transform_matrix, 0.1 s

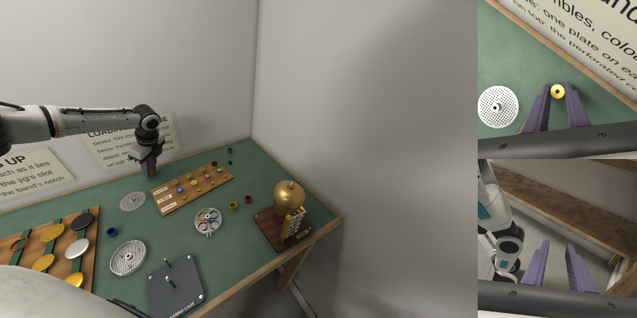R 244 -161 702, 13 88 -46, 99 -14 0, 30. L 481 542 891, -2 33 -94, 100 9 1, 24. Base. Camera 150 31 1362, 72 28 -64, 36 -93 0
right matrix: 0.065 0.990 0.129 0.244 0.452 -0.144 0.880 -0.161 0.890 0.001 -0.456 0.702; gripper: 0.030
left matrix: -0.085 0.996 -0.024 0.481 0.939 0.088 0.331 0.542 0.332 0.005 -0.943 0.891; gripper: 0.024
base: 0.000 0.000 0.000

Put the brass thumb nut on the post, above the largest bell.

right matrix: 0.064 0.990 0.129 0.244 0.452 -0.144 0.880 -0.161 0.890 0.002 -0.456 0.702
left matrix: -0.142 0.989 -0.044 0.480 0.932 0.149 0.329 0.532 0.332 0.005 -0.943 0.943; gripper: 0.000
